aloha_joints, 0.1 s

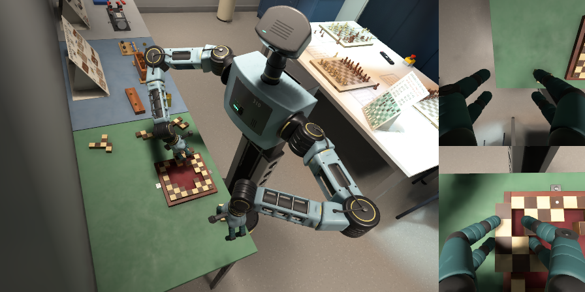R joints 72 50 -116 112 95 -67 -20, 244 -171 73, -50 10 -86, 21 98 -1, 27, tips 19 -23 130, 19 20 129, -19 31 131, -19 -31 131. L joints 96 76 -104 130 -94 83 -49, 367 271 242, 0 0 -100, -22 -97 0, 59, tips 19 38 131, 19 -37 131, -19 -38 131, -19 38 131. Torso joints 792. Base. Camera 737 450 1101, -49 -42 -76, -79 59 18
[1.682, 1.332, -1.820, 2.263, -1.643, 1.445, -0.864, 0.53, 0.019, 0.038, 0.131, 0.019, -0.037, 0.131, -0.019, -0.038, 0.131, -0.019, 0.038, 0.131, 1.258, 0.873, -2.021, 1.953, 1.651, -1.170, -0.356, 0.24, 0.019, -0.023, 0.130, 0.019, 0.020, 0.129, -0.019, 0.031, 0.131, -0.019, -0.031, 0.131, 0.792, 0.000, 0.000, 0.000]

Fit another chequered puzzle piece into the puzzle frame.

[1.683, 1.334, -1.820, 2.266, -1.643, 1.444, -0.863, 0.53, 0.019, 0.037, 0.131, 0.019, -0.038, 0.131, -0.019, -0.039, 0.131, -0.019, 0.039, 0.131, 1.237, 0.795, -2.004, 1.898, 1.661, -1.150, -0.335, 0.23, 0.019, -0.023, 0.130, 0.019, 0.020, 0.129, -0.019, 0.019, 0.128, -0.019, -0.019, 0.128, 0.792, 0.000, 0.000, 0.000]
